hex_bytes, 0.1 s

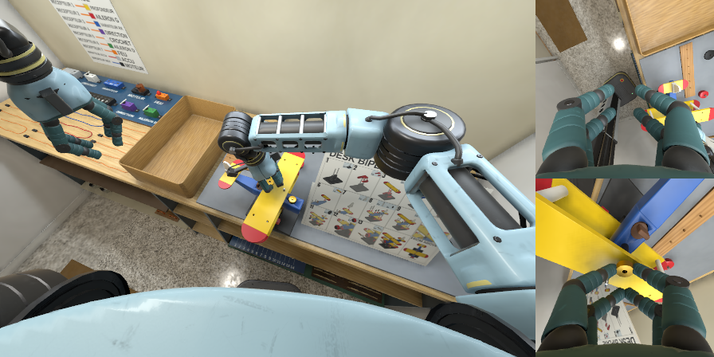R 21 478 303, 38 92 9, -22 0 98, 16, tips 18 -16 130, 19 16 130, -19 6 126, -19 -6 126. L -329 275 262, 0 100 0, 66 0 75, 26, tips 19 21 131, 19 -21 131, -19 -21 131, -19 21 131. Base. Head 5 57. Camera 691, 0 84 54, 100 0 0

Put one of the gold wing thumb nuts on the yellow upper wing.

8037D77F2928808A84FB8800800800800800800800800800800800800800800800800800800C39800800800800800800800800800800800800800800800800800
